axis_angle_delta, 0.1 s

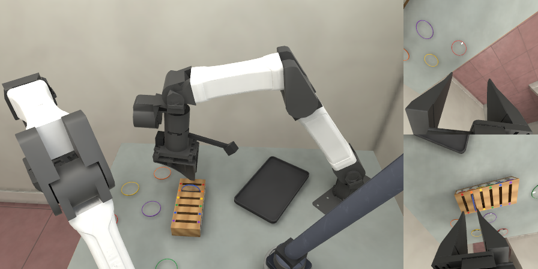R 303 24 92, 5 8 -100, -72 70 2, 26. L 399 296 133, 4 0 -100, 1 100 0, 75. Camera -194 334 695, 64 -44 -63, -59 -80 -4

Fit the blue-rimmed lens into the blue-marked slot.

right position: -0.1 0.2 -0.2; rotation: -0.16 0.02 0.99 0.4
